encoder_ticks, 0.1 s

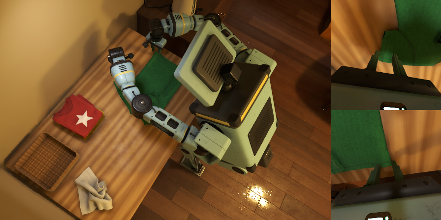R joints 125 23 -88 73 93 -95 -42, 608 -145 47, -8 -1 -100, 100 3 -8, 33. L joints 127 9 -92 45 93 -95 -84, 670 127 46, -7 4 -100, -86 50 7, 36. Torso joints 285. Base. Camera 152 672 1412, 13 -36 -92, -82 -56 10
3470,2315,1049,2877,3102,962,1572,33,3489,2152,1003,2560,3107,972,1092,36,285,0,0,2048

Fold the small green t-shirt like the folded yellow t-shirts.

3457,2313,1046,2873,3092,973,1569,33,3475,2146,1002,2550,3099,983,1087,36,284,0,0,2048
